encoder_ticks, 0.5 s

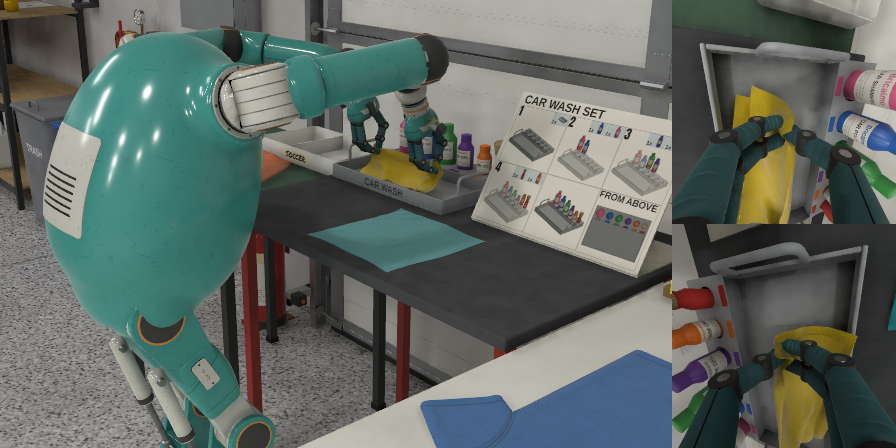R joints 112 38 -96 77 82 -62 -111, 639 -51 882, 37 0 -93, -93 1 -37, 0, tips 0 -8 144, 12 7 145, -12 7 145. L joints 96 52 -76 86 -110 71 59, 637 155 884, 38 0 -93, 93 0 38, 0, tips 0 9 144, 12 -9 145, -12 -6 145. Torso joints 438. Base. Camera -768 -1503 1468, 57 74 -34, 79 -61 -1
3321,2475,952,2920,2977,1339,780,0,0,-8,144,12,7,145,-12,7,145,3142,2639,1187,3025,799,2861,2723,0,0,9,144,12,-9,145,-12,-6,145,438,0,0,2048

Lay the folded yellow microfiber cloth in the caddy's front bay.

3273,2420,938,2814,2914,1407,765,0,0,-4,142,12,2,144,-12,3,144,3107,2585,1169,2928,726,2776,2706,0,0,4,142,12,-4,144,-12,-2,143,438,0,0,2048
